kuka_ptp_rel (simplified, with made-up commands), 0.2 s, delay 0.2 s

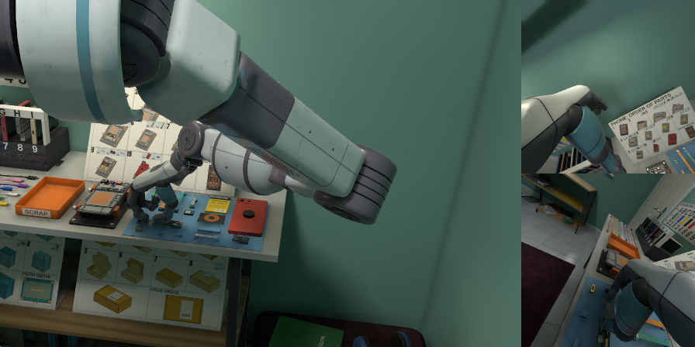R joints 44 48 -59 102 74 -51 -37, 558 -137 5, 0 -1 -100, 27 96 0, 0, tips 25 43 134, 27 73 136, 9 54 93. L joints 88 23 -55 101 47 -105 58, 726 -4 509, 0 0 -100, -100 0 0, 119, tips 22 14 152, 30 -130 154, 6 -130 154. Torso joints 552. Camera -634 -375 707, 91 -1 -42, 2 -100 7

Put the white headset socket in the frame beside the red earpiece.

R: PTP_REL {A1 0.00, A2 -0.03, A3 0.00, A4 -0.06, A5 0.02, A6 0.01, A7 -0.04}
R: GRIP(0.2)
